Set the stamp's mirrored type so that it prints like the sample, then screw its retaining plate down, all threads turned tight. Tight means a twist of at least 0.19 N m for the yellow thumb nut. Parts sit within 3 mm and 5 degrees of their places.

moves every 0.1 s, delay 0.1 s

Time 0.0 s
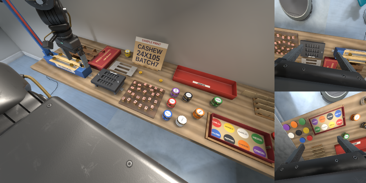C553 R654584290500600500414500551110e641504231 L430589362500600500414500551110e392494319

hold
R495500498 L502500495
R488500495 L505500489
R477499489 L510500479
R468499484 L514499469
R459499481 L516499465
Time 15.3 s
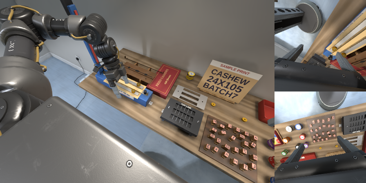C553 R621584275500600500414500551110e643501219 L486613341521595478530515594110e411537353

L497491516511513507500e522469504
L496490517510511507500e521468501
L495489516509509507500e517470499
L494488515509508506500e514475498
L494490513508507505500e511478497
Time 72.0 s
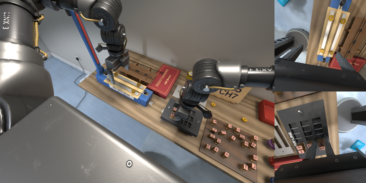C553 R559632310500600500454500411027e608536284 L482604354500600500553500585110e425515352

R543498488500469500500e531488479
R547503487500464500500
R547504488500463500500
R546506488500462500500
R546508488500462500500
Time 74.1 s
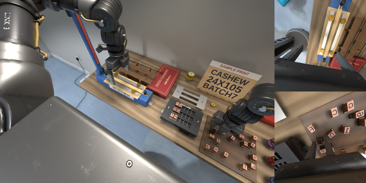C553 R605650298500600500577500436027e637543261 L482605354500600500553500585110e424515352

hold
R500501499
hold
R500500500
R500498500
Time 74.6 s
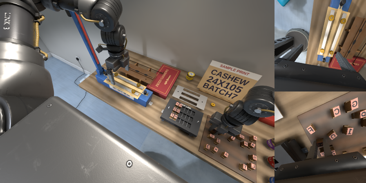C553 R605651298500600500577500436019e636544261 L482605354500600500553500585110e424515353

R500494500
R500484500
R500474500500498500500
R498466501500491501500
R495463503500483500500
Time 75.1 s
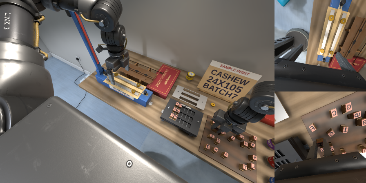C553 R605639299500600500582500443019e637537260 L482605354500600500553500585110e424515352

R487467510500473500500
R479476516500467500500e481477515
R474486520500464500500e476483521
R472493522500464500500
R470497523500464500500
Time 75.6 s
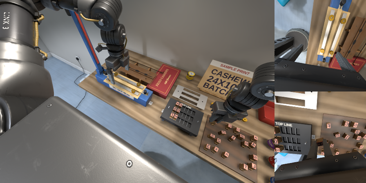C553 R595629306500600500600500493019e628526267 L482604354500600500553500585110e424514352

R470500523500464500500
R471501523500463500500
R470502523500463501500
R470502523500464500500e467497522
R471501522500465500500e466496520
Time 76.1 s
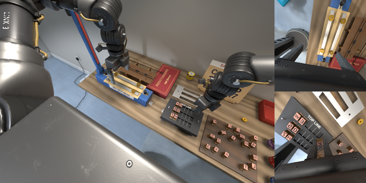C553 R577630320500600500579500561019e612525279 L482604354500600500553500585110e424515352

R475500519501469500500e470496516
R479500516501474500500
R486500511500482500500
R491501507500489501500
R496500503500494501500
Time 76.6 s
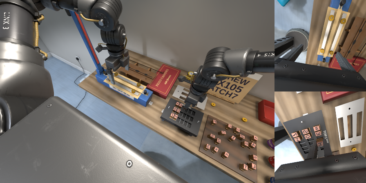C553 R569630326500600500554500584019e600524285 L482604354500600500553500585110e424515352

hold
hold
hold
R500505500
R500510500
R500511500
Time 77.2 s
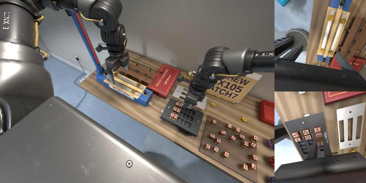C553 R569631326499600500552500585019e600526286 L482604354500600500553500585110e424515352

R500509500
R500508499
R500506499
R500504500
R500503500
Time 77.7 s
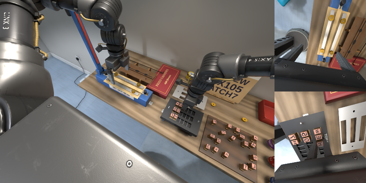C553 R569636326499600500552500585019e600529287 L482604354500600500553500585110e424515352

R500502500
hold
hold
hold
R500502500
R500504500
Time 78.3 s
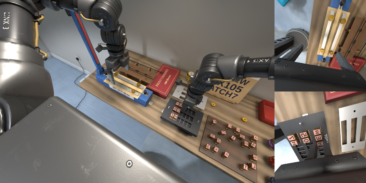C553 R569637326499600500552500585019e600529287 L482604354500600500553500585110e424515352

hold
hold
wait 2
R500501500500500500510
R500501500500500500508
hold
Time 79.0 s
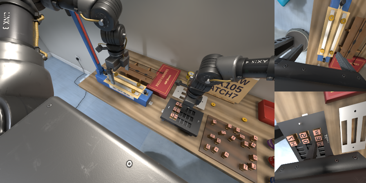C553 R569638326500600500552500585029e600530287 L482604354500600500553500585110e424515352

hold
R500495499
R500488499
R505484497500503500500
R513484492500507500500
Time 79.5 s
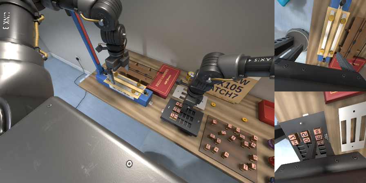C553 R569634326500600500553500584027e601527286 L482604354500600500553500585110e424515352

R519489488500515500500
R521495486500526500500
R520500486500533500500
R520502486500536500500
R519503487500537500500
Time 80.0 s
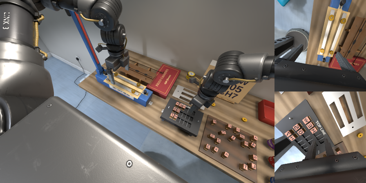C553 R580631318500600500589500546027e613527279 L482604354500600500553500585110e424515352

R520503487500536500500e519505488
R520502486499536500500
R520502486499536500500
R519503487500536500500
R520504486500536499500
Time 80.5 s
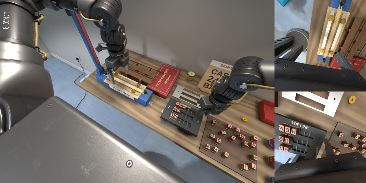C553 R590632312500600500599500489027e623530272 L482604354500600500553500585110e424514352

R520504487500537499500
R519504487500536500500
R519505487500536500500e518507484
R519506487500536500500e515505485
R519506487500537500500
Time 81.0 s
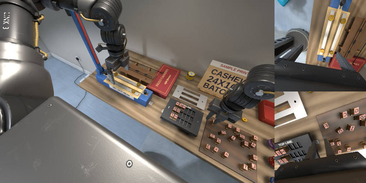C553 R600635306500600500572500430027e632534264 L482604354500600500553500585110e424515352

R519507487500536500500
R519507487500536500500
R519507487500536500500
R519507487500536500500
R519507487500536500500
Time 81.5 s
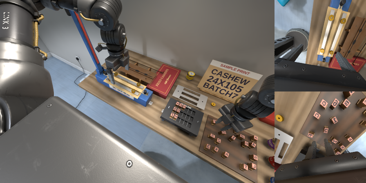C553 R610638299500600500515500401027e640539255 L482604354500600500553500585110e424514352

R519507487500536500500e510507485
R519507487500536500500
R518507487500536500500
R518507487500536500500
R518506488500534500500
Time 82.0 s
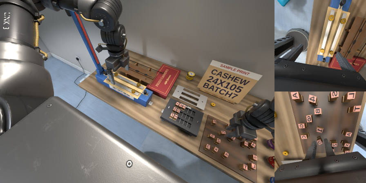C553 R620643292500600500451500413027e647544246 L482604354500600500553500585110e424515352

R516506489500530500500
R512504492500523500500
R508503495500516500500
R505502497500509500500
hold
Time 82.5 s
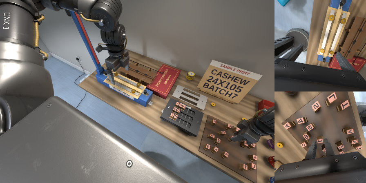C553 R626645289500600500422500437027e650548240 L482604354500600500553500585110e424515352

hold
R499499500500500500500
hold
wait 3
R501508500e499502503
R501516500e498507505 Le500501500
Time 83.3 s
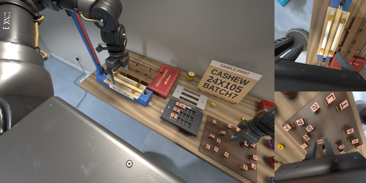C553 R626648289500600500422500438027e649549241 L482605354500600500553500585110e424516353

R500516500
R500510499
R500503500
hold
hold
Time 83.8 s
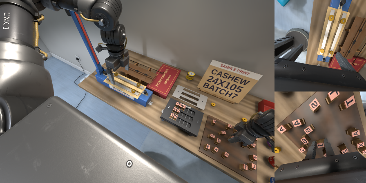C553 R626650289500600500422500437027e649550242 L482604354500600500553500585110e424515352

R500500500500500500473
hold
hold
R500499500
hold
hold
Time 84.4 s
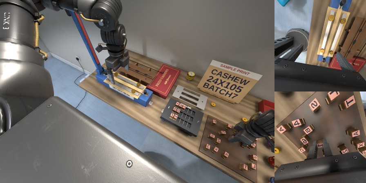C553 R626650289500600500422500437019e649550241 L482604354500600500553500585110e424515352

hold
R500498500
R500494500
R500484500
R499475500
R496464502500498500500
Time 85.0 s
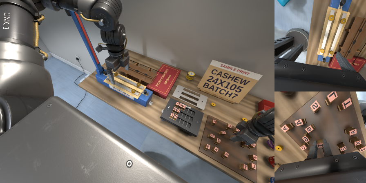C553 R625644289500600500422500437019e649547240 L482604354500600500553500585110e424515352

R490458504499496500500
R476464511499495500500e490474516
R462475518499494500500
R453488522500493500500
R451497524500492500500e474492541
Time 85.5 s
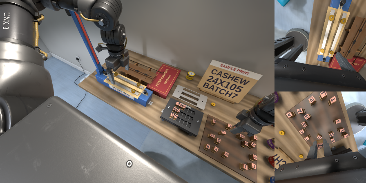C553 R612629295500600500428500430019e644536250 L482604354500600500553500585110e424515352

R450501524500492500500e469490543
R451501523500493500500e468493540
R451502522500493500500e466499538
R451501523500493500500
R450501524500492501500
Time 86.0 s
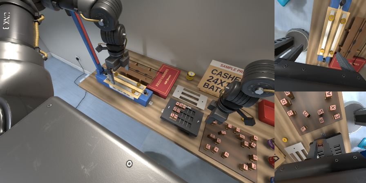C553 R583630308501600499439500421019e626534271 L482604354500600500553500585110e424515352

R452501523501493501500
R458501520501494500500
R466501516500495500500
R476500511500496500500
R485500507e486498508
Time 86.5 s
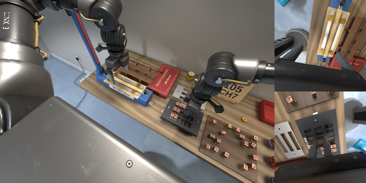C553 R566630317500600499447500415019e610536283 L482604354500600500553500585110e424515352

R493500503501499500500
hold
hold
hold
R500506500
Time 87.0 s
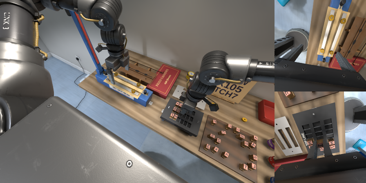C553 R564630317500600500448500415019e608535284 L482604354500600500553500585110e424515352

R500512500
R500514500
R500511500
R500508499
R500506499
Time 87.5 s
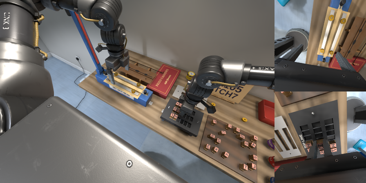C553 R564636317500600500448500415019e607540285 L482604354500600500553500585110e424515352

R500505499
R500505500
R500504500
R500503500
hold
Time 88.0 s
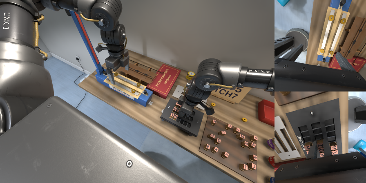C553 R564638317500600500448500415019e607542285 L482604354500600500553500585110e424515352

hold
hold
R500500500500500501510
R500500500500500500508
hold
hold
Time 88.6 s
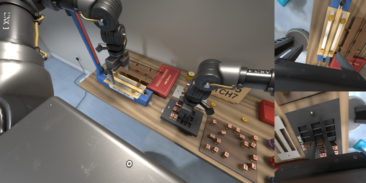C553 R564638318500600500448500415027e607542285 L482604354500600500553500585110e424515352

R500496499
R500488499
R508483498
R520481496
R535487493e526486482
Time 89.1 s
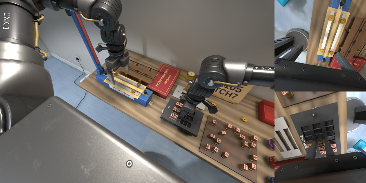C553 R569632316501600500448501415027e611537283 L482604354500600500553500585110e425515352

R548496490e534491476
R556504487e538499472
R558506487e537502470
R557509487e532502471
R555512488
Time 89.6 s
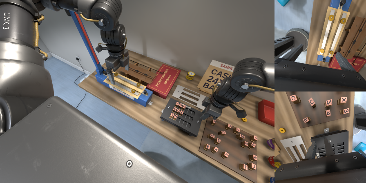C553 R594633311500600500448500415027e628536269 L482604354500600500553500585110e424515352

R555515488
R556518488
R552518489
R545516490
R534512493500500500500
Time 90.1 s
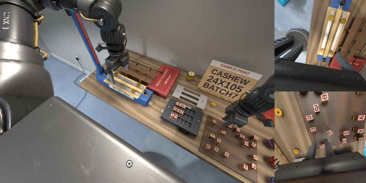C553 R622642306500600500448500415027e640541256 L482604354500600500553500585110e424515352

R523508495e505502493
R513504497
R506501499
hold
hold
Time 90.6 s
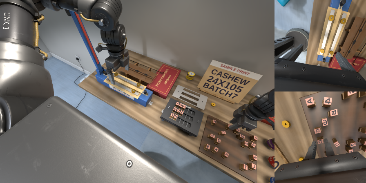C553 R629644304500600500448500415027e642542254 L482604354500600500553500585110e424515352

hold
hold
hold
R499500500
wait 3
R500508500
R500515500
R500515500
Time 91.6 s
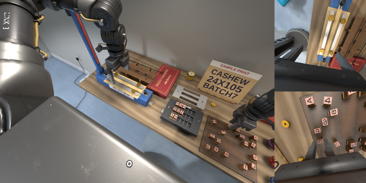C553 R628648304500600500448500415027e642544255 L482604354500600500553500585110e424515352

R500509500
R500504499
hold
R500500500
R500500500500500500473
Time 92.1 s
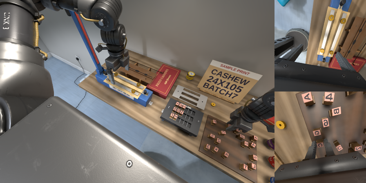C553 R628650304500600500448500415027e641546255 L482604354500600500553500585110e424515352

hold
hold
hold
R500498500
R500496500
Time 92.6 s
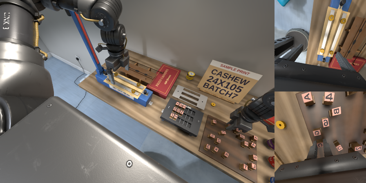C553 R628650304500600500448500415019e641546255 L482604354500600500553500585110e424515352

R500489500
R500480500
R497468500
R493458500
R481459501e496472500
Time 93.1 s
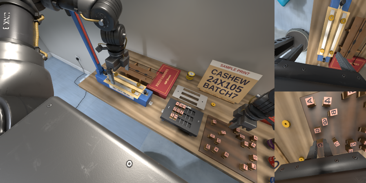C553 R627637304500600500448500415019e642538252 L482604354500600500553500585110e424515352

R464470503e490477509
R451484504
R445494505
R444500505
R444502504
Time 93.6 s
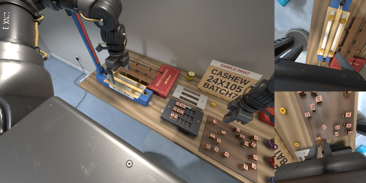C553 R607629306500600500448500415019e635532261 L482604354500600500553500585110e424515352

R444502504
R443501504e469501531
R443501504e467499530
R444501504
R449501503
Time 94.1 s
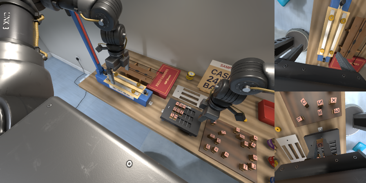C553 R574630308500600500447500415019e619533277 L482604354500600500553500585110e424515352

R457501503
R468501502
R478500502
R487500501
hold
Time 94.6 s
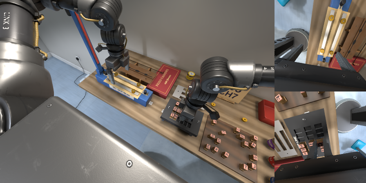C553 R559630309500600500448500415019e608535284 L482604354500600500553500585110e424515352

hold
hold
hold
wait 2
R501500500
hold
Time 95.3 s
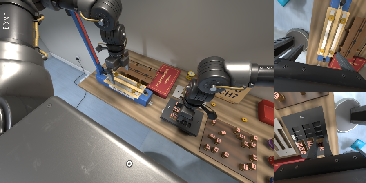C553 R558630309500600500448500415019e608535284 L482604354500600500553500585110e424515352

hold
hold
R500504500
R499509500
R499511500
R500510500
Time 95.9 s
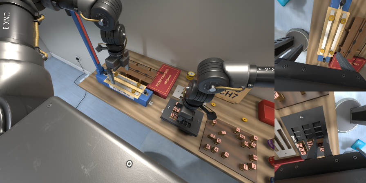C553 R558632309500600500448500415019e607538285 L482604354500600500553500585110e424515352

R500508500
R500506499
R500505499
R500504500
R500504500
